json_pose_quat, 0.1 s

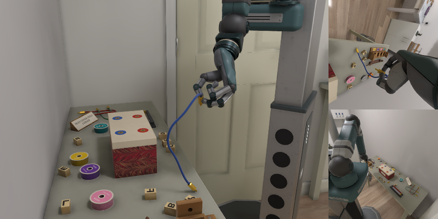R 30 557 1028, 53 68 -51, -85 37 -39, 0, tips 18 35 106, 19 57 108, 6 45 63. Base. Camera -278 1175 1241, 52 -79 -32, -84 -55 -2
{"arm": {"position": [0.030, 0.557, 1.028], "rotation": [0.482, -0.551, 0.672, 0.108], "gripper": 0.000, "thumb": [0.018, 0.035, 0.106], "index": [0.019, 0.057, 0.108], "middle": [0.006, 0.045, 0.063]}, "base": [0.000, 0.000, 0.000]}

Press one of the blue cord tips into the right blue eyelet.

{"arm": {"position": [0.031, 0.562, 1.060], "rotation": [0.514, -0.474, 0.688, 0.196], "thumb": [0.018, 0.042, 0.102], "index": [0.020, 0.049, 0.103]}}
